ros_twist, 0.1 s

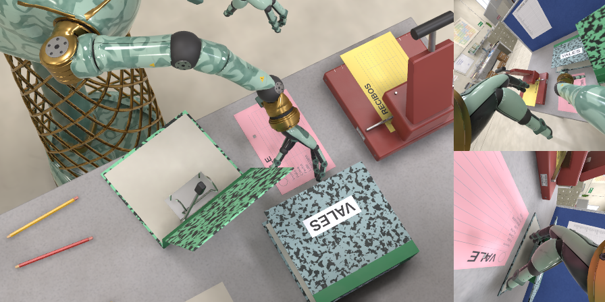R 565 -194 46, 4 -73 -68, 98 17 -12, 81, tips 13 -10 103, 18 89 104, 3 90 105. L 402 -34 333, 0 0 -100, -100 0 0, 81, tips 13 10 103, 18 -89 104, 3 -89 105. Camera 503 -781 1565, -6 36 -93, 96 28 5

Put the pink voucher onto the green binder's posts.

right_twist: {linear: {x: 0.021, y: -0.022, z: -0.089}, angular: {x: 0.00, y: 0.00, z: 0.00}}
right_gripper: {position: 0.081}
right_thumb: {thumb_x: 0.000, thumb_y: 0.000, thumb_z: 0.000}
right_index: {index_x: 0.000, index_y: 0.000, index_z: 0.000}
right_middle: {middle_x: 0.000, middle_y: 0.000, middle_z: 0.000}
left_twist: {linear: {x: 0.002, y: -0.005, z: -0.001}, angular: {x: 0.00, y: 0.00, z: 0.00}}
left_gripper: {position: 0.081}
left_thumb: {thumb_x: 0.000, thumb_y: 0.000, thumb_z: 0.000}
left_index: {index_x: 0.000, index_y: 0.000, index_z: 0.000}
left_middle: {middle_x: 0.000, middle_y: 0.000, middle_z: 0.000}
